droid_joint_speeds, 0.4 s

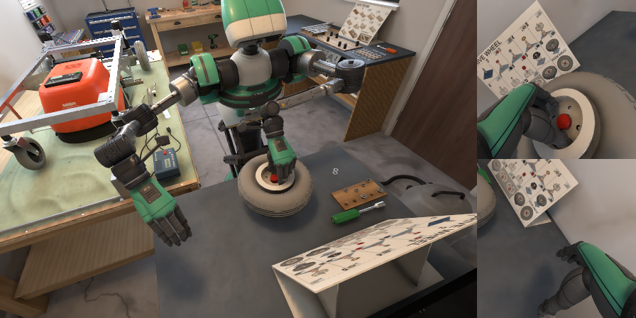R joints 76 65 -44 74 89 -78 -25, 583 -436 194, 0 0 -100, 89 46 0, 95, tips 15 -8 124, 21 102 126, 4 102 125, -12 103 122, -27 100 104. L joints 103 12 -95 101 54 -83 93, 495 -95 122, 6 -4 -100, -100 0 -6, 46, tips 15 -1 126, 16 -81 129, 7 -44 75, -10 -40 66, -22 -39 60. Torso joints 232. Base. Camera 939 -349 690, -70 20 -69, 34 94 -7

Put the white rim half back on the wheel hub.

[0.00, 0.01, 0.00, 0.01, 0.00, 0.00, 0.00, 0.01, 0.000, 0.000, 0.000, 0.000, 0.000, 0.000, 0.000, 0.000, 0.000, 0.000, 0.000, 0.000, 0.000, 0.000, 0.000, 0.00, 0.00, 0.00, 0.01, 0.00, 0.00, 0.00, 0.00, 0.000, -0.002, 0.002, 0.000, 0.000, 0.000, 0.000, 0.000, 0.000, 0.000, 0.000, 0.000, 0.000, 0.000, 0.000, 0.000, 0.000, 0.000, 0.000]
